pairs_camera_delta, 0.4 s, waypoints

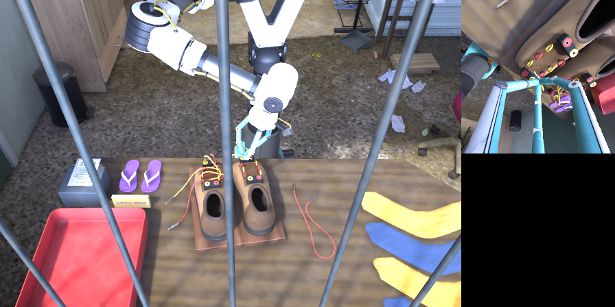R 44 0 1246, -29 63 72, -87 13 -47, 1, tips 0 -5 199, 8 5 199, -6 2 199. Base. Camera 1835, -2 -69 -72

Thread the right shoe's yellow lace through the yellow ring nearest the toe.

position x=+5 y=+6 z=+4 rotation rx=-0.2 ry=-0.8 rz=-0.8 grip=-1 thumb thumb_x=+0 thumb_y=+6 thumb_z=-2 index index_x=-9 index_y=-5 index_z=-3 middle middle_x=+7 middle_y=-3 middle_z=-3 | base forward=+0 left=+0 turn_left=+0.0
